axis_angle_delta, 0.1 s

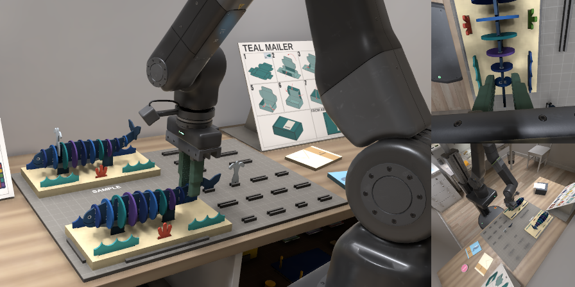R 456 -14 85, 0 0 -100, 99 -15 0, 22. Base. Camera -161 562 487, 65 -67 -35, -69 -72 9

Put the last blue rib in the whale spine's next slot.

position: 0.0 0.0 0.0; gripper: 3.7
base: 0.0 0.0 0.0
